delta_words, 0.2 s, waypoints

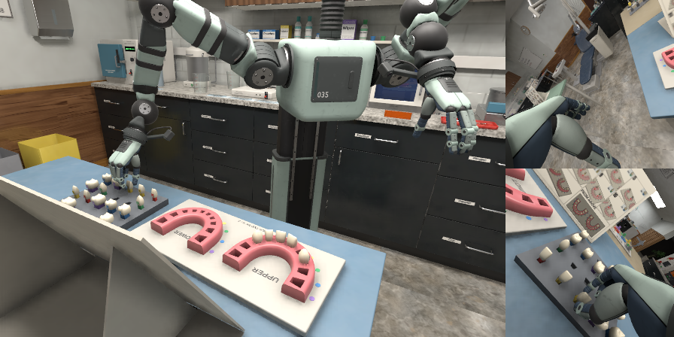R -327 354 712, 1 100 0, -48 1 -88, 9, tips 13 24 104, 13 54 105, 5 36 62, -9 34 55. L 354 165 541, 0 100 0, -20 0 98, 81, tips 13 10 103, 18 -89 104, 3 -89 105, -11 -90 102. Base. Camera 395, 1 39 92, 100 -2 0

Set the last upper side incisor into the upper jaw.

R close 4t500503500i500496500m500501500r500500500 L right 0 B500500500
